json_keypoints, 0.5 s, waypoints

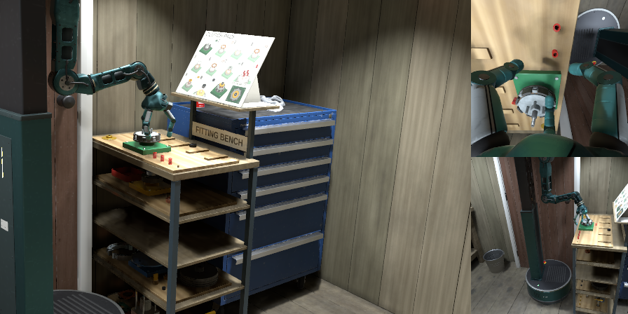R 363 -115 940, 1 1 -100, -81 59 0, 82, tips 0 -56 152, 39 22 151, -41 23 152. Base. Camera -1072 -1739 1395, 74 63 -24, 66 -75 6
{"arm": {"points": [362.3, -116.2, 1059.7, 404.0, -145.5, 939.8, 321.9, -85.3, 939.7], "thumb": [0.0, -55.9, 152.4], "index": [38.8, 22.4, 150.8], "middle": [-40.6, 23.5, 151.9]}, "base": [0.0, 0.0, 0.000]}

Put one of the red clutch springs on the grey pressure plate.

{"arm": {"points": [350.9, -138.6, 1016.0, 374.7, -158.1, 896.2, 328.0, -120.1, 895.9], "thumb": [0.0, -35.3, 140.2], "index": [20.9, 12.3, 136.0], "middle": [-20.8, 11.7, 136.3]}}
